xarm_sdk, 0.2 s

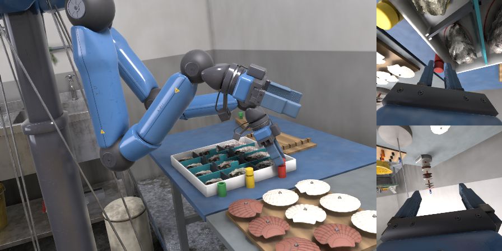R 459 -453 327, 77 -47 -43, 52 85 0, 94. L 579 -125 61, 34 -23 -91, 57 82 0, 29. Base. Camera 104 -1099 501, 18 95 -26, 97 -22 -13
right.set_servo_cartesian([459.0, -452.6, 326.5, 179.8, 64.8, 148.1])
right.set_gripper_position(850)
left.set_servo_cartesian([578.6, -124.7, 61.2, 180.0, 24.2, 145.5])
left.set_gripper_position(261)
base.move(0.0, 0.0, 0.0)

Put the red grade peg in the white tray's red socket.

right.set_servo_cartesian([459.1, -452.3, 326.7, 179.7, 64.8, 148.1])
left.set_servo_cartesian([578.8, -124.8, 60.8, 180.0, 24.1, 145.5])
left.set_gripper_position(308)
base.move(-0.1, 0.0, 0.0)
